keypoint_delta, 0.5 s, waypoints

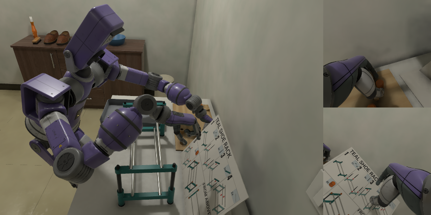R 133 537 602, 39 90 -18, 92 -37 16, 21, tips 15 21 124, 15 72 125, 7 43 75, -10 40 66. L 306 795 897, 0 89 -46, -100 0 1, 20, tips 15 -23 124, 15 -71 125, 6 -43 74, -10 -40 66. Base. Camera 830, 2 56 83, 100 -4 0

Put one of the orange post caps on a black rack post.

R500500500496501500504498501t500499500i500500500m500500500r500499500 L500507497511501499490501499t500494500i500508500m499500500r500500500
